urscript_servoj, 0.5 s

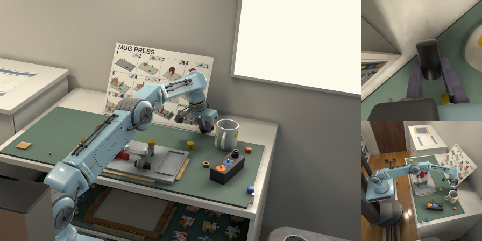R joints 14 66 -15 31 -22 87 -17, 759 -264 900, 11 -23 -97, -48 -86 15, 26. Torso joints 442. Base. Camera -823 -572 1762, 86 22 -46, 27 -96 5
servoj([0.2509, 1.1571, -0.2620, 0.5362, -0.3864, 1.5203, -0.3003])
rq_move(162)
set_torso([0.442])
set_base([0.000, 0.000, 0.0000])

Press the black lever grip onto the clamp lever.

servoj([0.2788, 0.9226, -0.0919, 0.9851, -0.3220, 1.1663, -0.6414])
rq_move(255)
